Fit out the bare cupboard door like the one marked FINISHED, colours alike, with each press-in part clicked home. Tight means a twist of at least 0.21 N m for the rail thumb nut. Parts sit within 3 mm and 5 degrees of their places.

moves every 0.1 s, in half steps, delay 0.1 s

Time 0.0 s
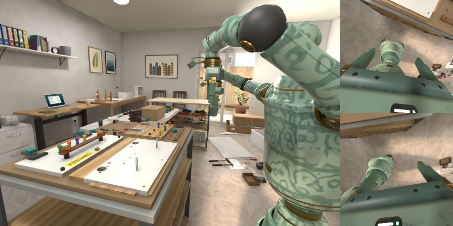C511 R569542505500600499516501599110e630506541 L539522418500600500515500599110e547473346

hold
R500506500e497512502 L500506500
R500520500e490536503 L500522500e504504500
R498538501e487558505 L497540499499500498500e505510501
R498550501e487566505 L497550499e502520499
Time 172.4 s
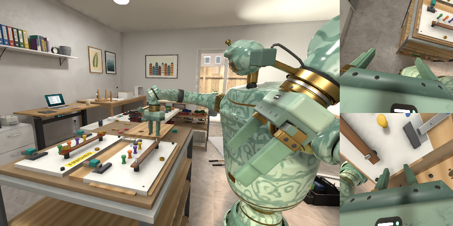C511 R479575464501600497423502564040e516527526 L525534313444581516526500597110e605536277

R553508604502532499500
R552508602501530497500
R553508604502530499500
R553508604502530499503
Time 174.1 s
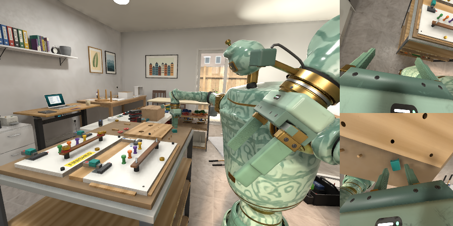C511 R507581524499600499474501596043e575531552 L525534313444581515526500597110e605536277

R501534497
R499532498
R500522500
R500512500
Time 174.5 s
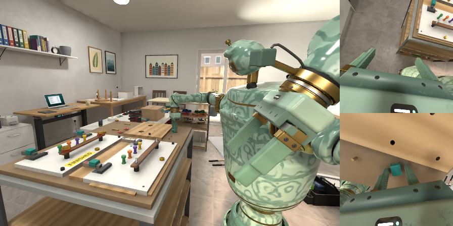C511 R507588523500600499474501596043e575532552 L525534313444581515526500597110e605536277

hold
R502502499
R503500501500502500460e503510501
R501500502500502500460e502506499
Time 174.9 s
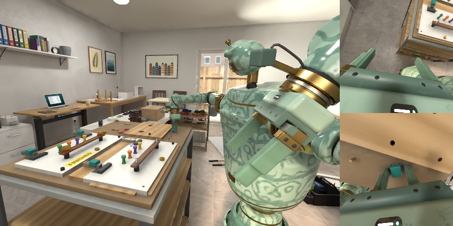C511 R507589523500600499474501597042e575532552 L525534313444581515526500597110e605536277

R500498500501500502471e500502500
hold
hold
hold
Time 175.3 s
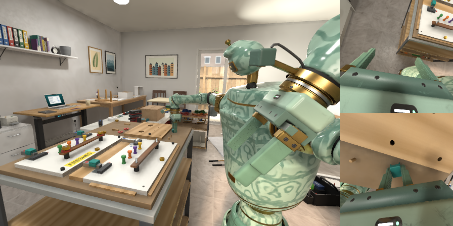C511 R507589523499600500474500597025e575533552 L525534313444581515526500597110e604536277

hold
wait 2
R499470498500504500500
R491442492500508500500
R471430473500512500500
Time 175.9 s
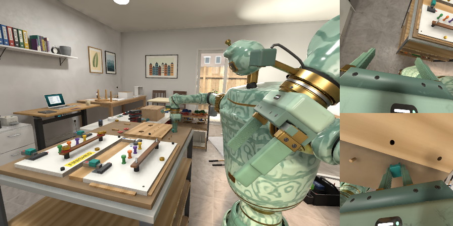C511 R507587523499600499475500597025e575532552 L525534313444581515526500597110e605536277

R449438451499516498500
R432462433499518498500
R421484423500518500500
R419496420501518502500
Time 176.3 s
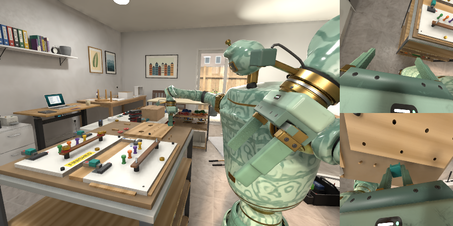C511 R497575514500600499486501599025e560530551 L525534313444581515526500597110e605536277

R419498420499518503500
R417498421499518503500e399492457
R417498421498518501500
R417498421498518501500
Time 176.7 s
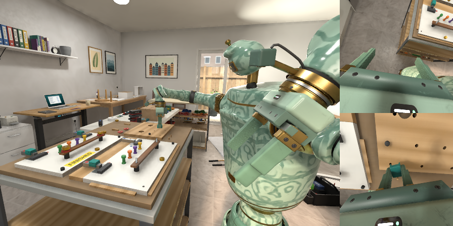C511 R481575497500600498499502600025e538530543 L525534313444581515526500597110e604536277

R416500419499518503500
R417500421501518502500
R417498421501520502500
R417500421499520503500
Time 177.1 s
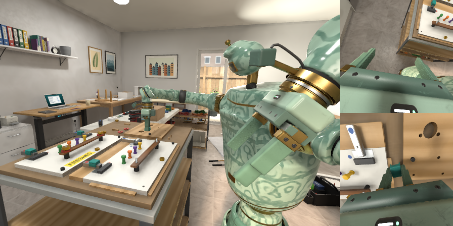C511 R464575479501600498512502599025e518528529 L525534313444581515526500597110e604536277

R422504425499518503500
R436512440499514503500
R453516458499510503500
R475512480499506503500
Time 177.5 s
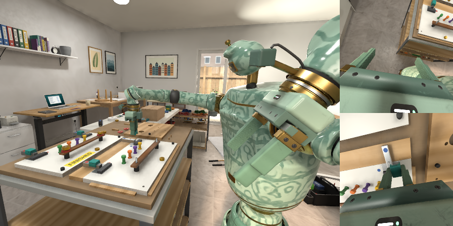C511 R449576463502600497525502597025e505527511 L525534313444581515526500597110e604536277

hold
hold
hold
R502510499
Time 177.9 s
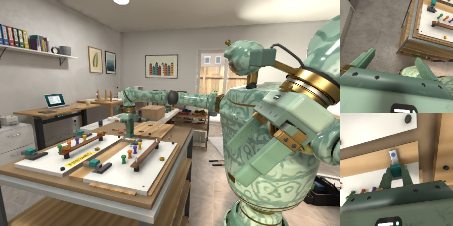C511 R446578460501600497527503596025e503528507 L525534313444581515526500597110e604536277

R502518499
R503518501
R501512502
R501514502
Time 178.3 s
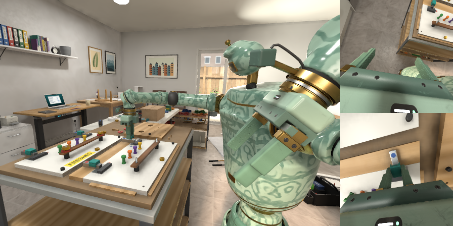C511 R446581460501600497527503596025e503530508 L525534313444581515526500597110e604536277

R500514500
R500510500
hold
R501502502502500499500
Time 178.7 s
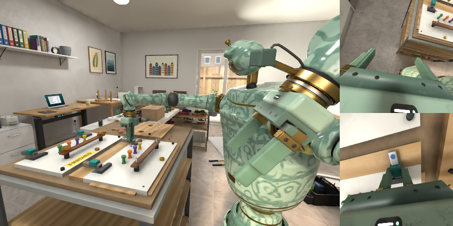C511 R446583460500600497527503596025e503531508 L525534313444581515526500597110e604536277

hold
hold
R500510500
R500518500
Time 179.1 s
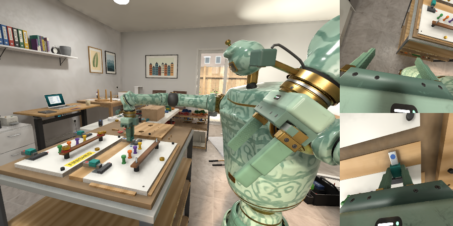C511 R446583460501600497527502596025e503531507 L525534313444581515526500597110e604536277

R501526502
R501532502
hold
hold
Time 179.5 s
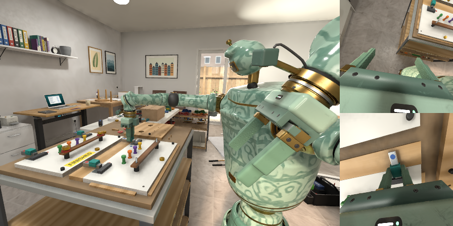C511 R446584460500600497527503596025e503531507 L526534313443581515526500597110e604536277

R501514502
R501500502
R500496500500500500500
hold
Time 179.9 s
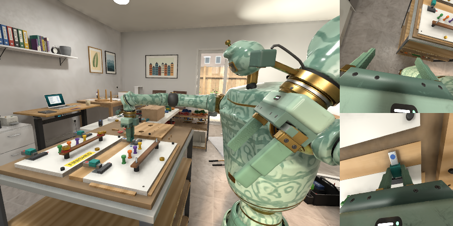C511 R446583460501600497527502596025e503531507 L525534313444581515526500597110e604536277

hold
hold
R500496500500500500512
hold
hold
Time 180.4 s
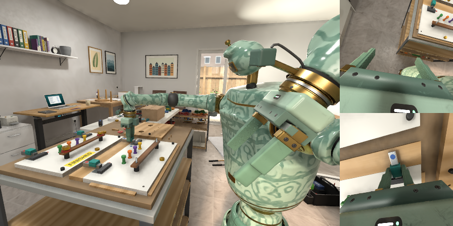C511 R446583460500600497527503596037e503531508 L525534313444581515526500597110e604536277

hold
R503496501
R503478501
R502460503500498500506
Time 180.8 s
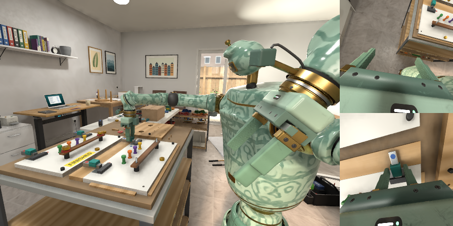C511 R446582460501600497527502596037e503531507 L525534313444581515526500597110e604536277

R506452515500496500500
R512458530500494500515
R522474550500492500500
R528488565500492500500
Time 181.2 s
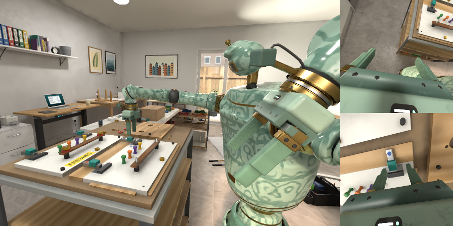C511 R448573464500600497524503597052e504526510 L525534313444581515526500597110e604536277

R526500561502494499500
R519502545502494499500
R511502524
hold
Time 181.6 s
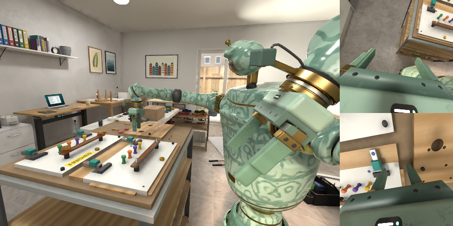C511 R452573476500600498519502598052e510527519 L525534313444581515526500597110e604536277

hold
hold
B500497504
B499490514
B499479529
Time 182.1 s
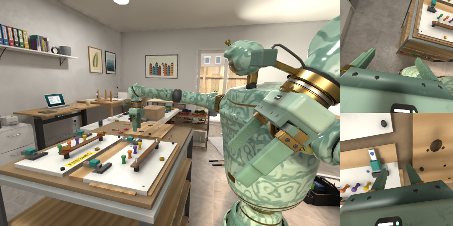C511 R452573476500600498519502598052e511527520 L526534313444581515525500597110e605536277

B499467544
B500458556
B500452565
B500446573
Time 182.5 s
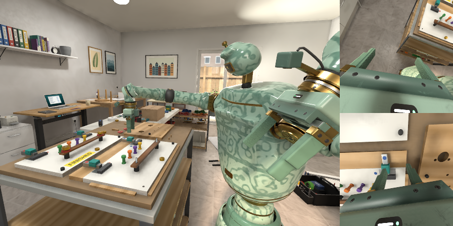C511 R443573469500600498505502600052e498527521 L539534318442581507512500599110e619536290

B500445575
B500446573
B500450567
B500455560
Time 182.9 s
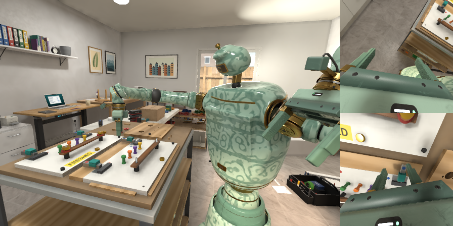C511 R432573455501600498484502599052e475527517 L557534328442581495491500600110e642536318

B499464549
B499475535
B499487519
hold
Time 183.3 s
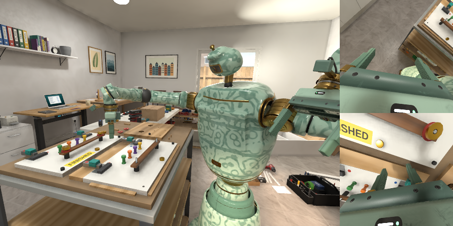C511 R427573446501600498471502596052e459527512 L567534336443581487478500598110e654536340

hold
hold
hold
R497502527500496500500
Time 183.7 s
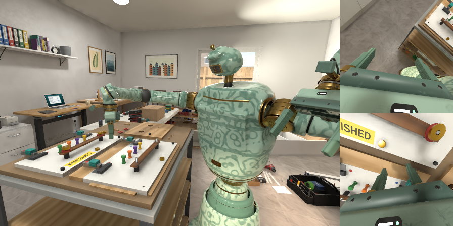C511 R427573445501600499471502596052e458527512 L568534336443581487478500597110e655536341

R494504554500492500500
R491504581500490500500
R489506597500486500500
R488506604500486500500
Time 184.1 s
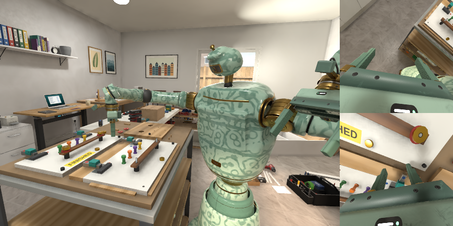C511 R425574458500600498465502594052e460528520 L568534336443581487478500597110e655536341

R488508604500486500500
R488506604500486500500
R489506601501486497500
R489508601501486497500
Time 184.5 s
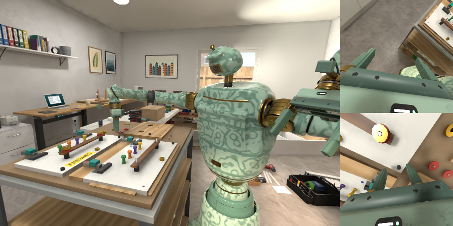C511 R422575480500600498456502590052e466530536 L568534336443581487478500597110e655536341

R487508602500486500500
R489510601500486500500
R489512597500486500500
R491520577503488501500
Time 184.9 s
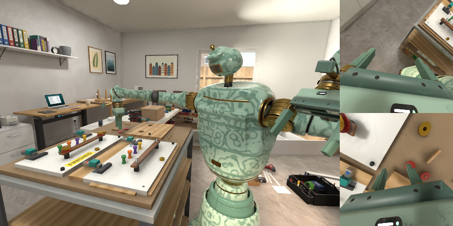C511 R418577501500600497446502584052e473531548 L568534336443581487478500597110e655536341

R493524557503492501500
R497516527500496500500
R499504510500498500500
hold
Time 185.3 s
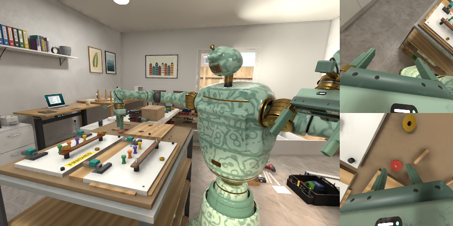C511 R417581511500600498442502581052e477532553 L568534336443581487478500597110e655536341

hold
R502500499
hold
R502508499
R502522499
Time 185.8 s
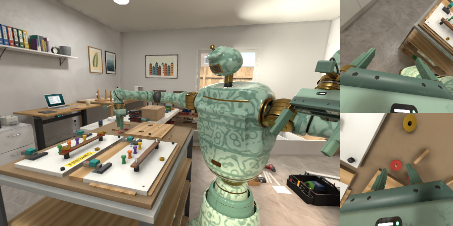C511 R417581510500600498442501581052e477532553 L568534336443581487478500597110e655536341

R503532501
R503532501
R502526499
R500516500
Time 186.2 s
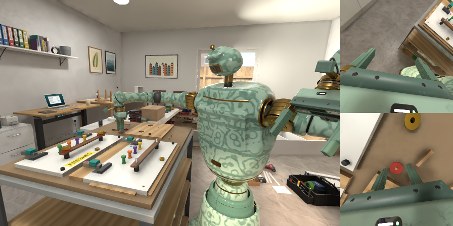C511 R417587510500600499442501581052e478533553 L568534336443581487478500597110e655536341

R500508500
hold
hold
R500498500500500500460
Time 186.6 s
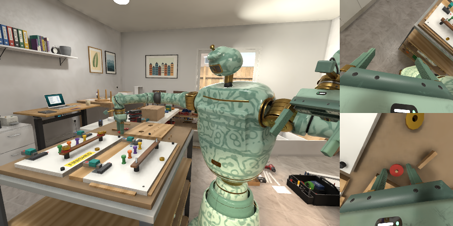C511 R417589510500600498442501581052e478533553 L568534336443581487478500597110e655536341

R500498500500500500460
R500498500500500500460
R503500501500500500490
R503500501500500500490
